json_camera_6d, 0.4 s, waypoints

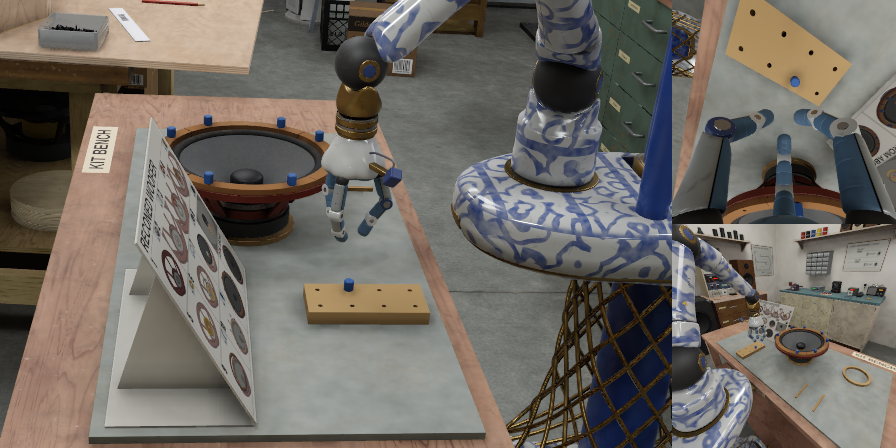R 18 4 1566, -7 89 44, -99 -1 -12, 28, tips 0 -22 147, 19 11 147, -19 12 147. Base. Camera 796, 7 -90 -43
{"arm": {"position": [0.018, 0.004, 1.566], "rotation": [0.103, 0.446, -0.889, -0.992, -0.014, -0.122], "gripper": 0.028, "thumb": [0.000, -0.022, 0.147], "index": [0.019, 0.011, 0.147], "middle": [-0.019, 0.012, 0.147]}, "base": [0.000, 0.000, 0.000]}

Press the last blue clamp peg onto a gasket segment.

{"arm": {"position": [0.020, 0.070, 1.556], "rotation": [0.095, 0.439, -0.893, -0.993, -0.022, -0.116], "gripper": 0.029, "thumb": [0.000, -0.023, 0.146], "index": [0.019, 0.011, 0.146], "middle": [-0.020, 0.012, 0.147]}, "base": [0.000, 0.000, 0.000]}
